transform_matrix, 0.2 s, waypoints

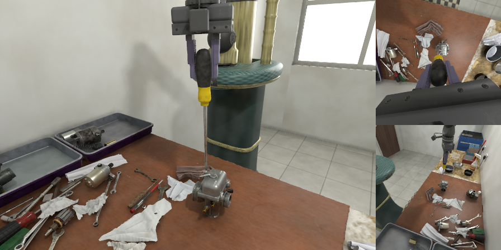R 540 238 349, 0 3 -100, -40 92 3, 33. Camera 925 498 437, -71 -57 -41, -61 79 -3
matrix: -0.916 -0.402 0.000 0.540 -0.402 0.915 0.029 0.238 -0.012 0.027 -1.000 0.349; gripper: 0.033

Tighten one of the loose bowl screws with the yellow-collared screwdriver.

matrix: -0.919 -0.393 0.000 0.541 -0.393 0.919 0.029 0.236 -0.012 0.027 -1.000 0.346; gripper: 0.023
